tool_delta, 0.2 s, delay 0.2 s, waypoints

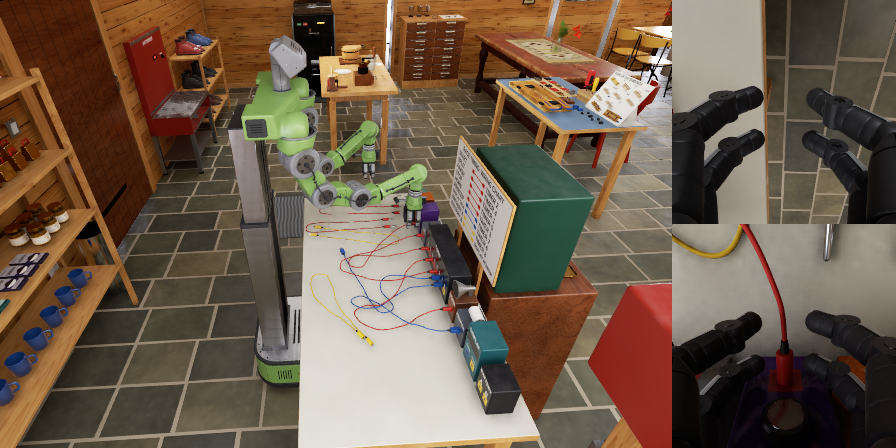R 315 1070 1522, -3 100 0, -7 0 100, 30, tips 18 -23 147, 18 23 146, -18 23 147, -18 -23 146. L 142 1015 1879, 0 100 0, -5 0 100, 30, tips 18 23 147, 18 -23 147, -18 -23 147, -18 23 147. Base. Camera 1918, -1 57 82, 100 3 0

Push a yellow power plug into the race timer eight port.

R506501484500500500501i500501500m500500500r500499500 L499500500500500500499t500500501i500500500m500500500r500500500 B500500500
